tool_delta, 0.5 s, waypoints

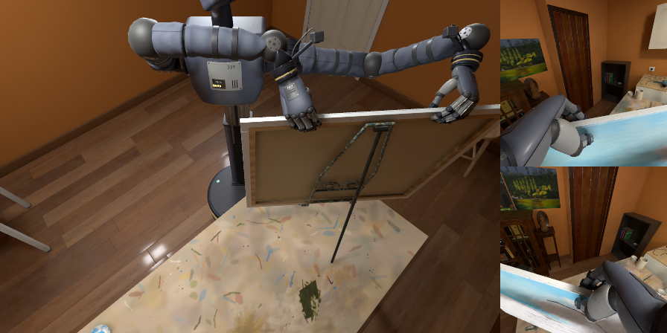R 166 522 503, 54 84 4, 3 3 -100, 9, tips 16 34 124, 21 58 125, 4 59 125, -12 59 121, -27 58 109. L 497 528 519, -50 81 -30, -20 22 95, 10, tips 15 -30 124, 21 -54 125, 4 -55 125, -13 -56 121, -28 -60 109. Camera 1237, -2 83 56, 100 3 0

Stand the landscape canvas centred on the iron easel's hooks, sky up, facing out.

R501500500500500500503t500498500i499503500m500503500r500502500l500503500 L501498501504500498503t500503500i500497500m500497500r500498500l500497500
